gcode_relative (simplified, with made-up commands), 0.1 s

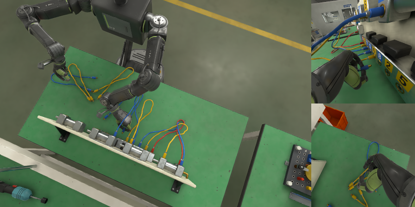R 483 -176 999, 39 52 -76, 1 -83 -56, 14, tips 17 26 107, 18 68 108, 6 44 74, -10 41 66, -21 39 59. L 605 241 894, 51 22 -83, 0 -97 -26, 1, tips 18 -35 106, 18 -57 108, 7 -45 62, -10 -43 56, -22 -42 51. Base. Camera 653 462 2110, -22 -9 -97, -39 92 0

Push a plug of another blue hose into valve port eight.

T1 G91 G1 X0.0 Y0.0 Z0.0 A0.0 B0.0 C0.0 S14.8
T2 G91 G1 X7.2 Y-0.3 Z-0.3 A0.1 B0.4 C0.0 S0.0
